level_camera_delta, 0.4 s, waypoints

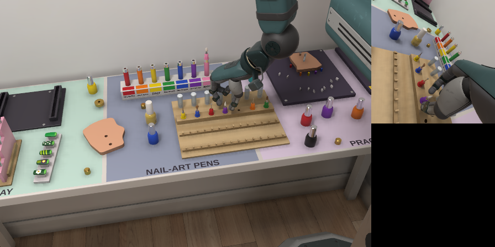R 71 628 740, 0 100 0, -83 0 55, 10, tips 15 29 124, 15 64 125, 7 44 74. Base. Camera 674, -3 68 73, 100 5 0

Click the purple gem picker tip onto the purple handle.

R500513500500500500499t500500500i500499500m500500500 B500500500
